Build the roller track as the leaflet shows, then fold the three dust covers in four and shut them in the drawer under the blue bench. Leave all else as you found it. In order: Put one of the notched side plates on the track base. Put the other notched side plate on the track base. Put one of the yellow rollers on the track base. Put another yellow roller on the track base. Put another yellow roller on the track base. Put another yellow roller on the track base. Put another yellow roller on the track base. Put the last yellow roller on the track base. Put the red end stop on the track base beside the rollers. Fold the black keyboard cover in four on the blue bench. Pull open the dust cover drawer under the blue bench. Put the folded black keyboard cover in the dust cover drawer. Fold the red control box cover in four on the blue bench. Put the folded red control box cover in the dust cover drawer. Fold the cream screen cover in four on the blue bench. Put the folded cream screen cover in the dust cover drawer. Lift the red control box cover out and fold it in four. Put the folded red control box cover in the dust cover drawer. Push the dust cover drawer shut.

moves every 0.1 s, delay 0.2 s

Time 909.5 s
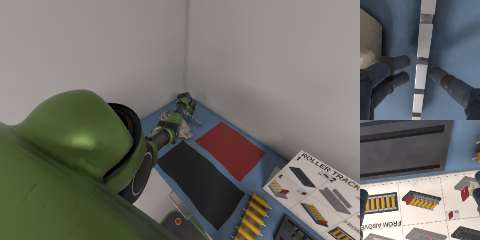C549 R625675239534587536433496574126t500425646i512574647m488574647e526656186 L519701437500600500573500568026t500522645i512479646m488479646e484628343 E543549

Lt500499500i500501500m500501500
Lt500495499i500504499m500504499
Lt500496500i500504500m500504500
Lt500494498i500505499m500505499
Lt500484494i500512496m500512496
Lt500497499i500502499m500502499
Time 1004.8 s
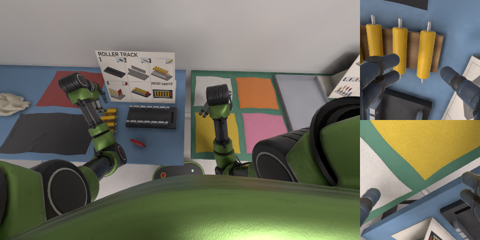C565 R540659342489599509445501416099t500441645i512558647m488557646e555655255 L392670350502598483492517598050t500534645i512467647m488467647e429648272 E491566

Re504475485 L501500499e504479493
Re504473485 Le504477493
Re504471485 Le504476493
Re504470485 Le504475493
Re504470486 Le504474493
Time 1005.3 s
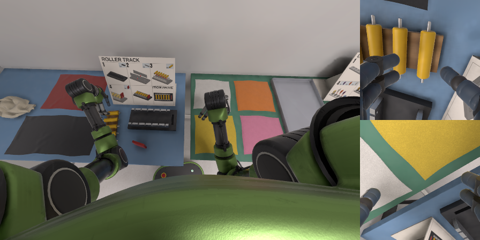C565 R534668341489599508446501416099t500441645i512558647m488557646e552656249 L387679348502598483491517598050t500534645i512467647m488467647e425650268 E491566

Re504470487 Le504474494
Re503470488 Le503474494
Re503470489 Le503473495
Re503470490 Le503473495
Re503470491 Le502473496
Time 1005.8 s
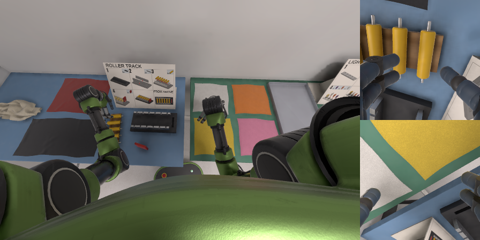C566 R539675345489599509445501417099t500441645i512558647m488557646e557651248 L392686354502598483492518598050t500534645i512467647m488467647e430646271 E491566

Re502470492 Le502473497
Re502470493 Le502472497
Re502470494 Le501472498
Re502470495 Le501472499
Re501470496 Le501472499
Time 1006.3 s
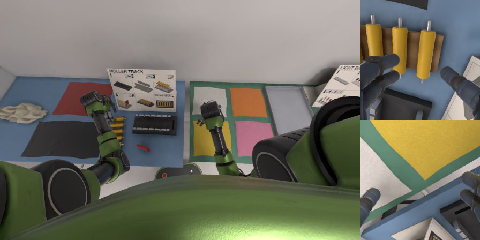C565 R535689346489599508445501416099t500441645i512558647m488557646e554653245 L388700353502598483492518598050t500534645i512467647m488467647e428650269 E491566

Re501470496 Le500471500
Re501470497 Le500471500
Re501473498 L500498499e500473501
Re500477499 Le500476501
Re500481499 Le499481501
